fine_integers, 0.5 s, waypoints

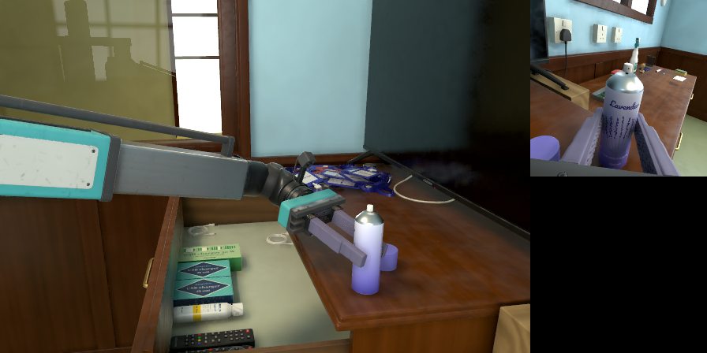R 692 -404 890, -25 -94 -25, -97 26 0, 45. Camera 90 -639 1205, 77 58 -28, 60 -80 -1
69164,-40373,89035,11686,-15239,9071,4474

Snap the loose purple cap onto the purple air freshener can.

69142,-40351,89021,11696,-15263,9069,7774
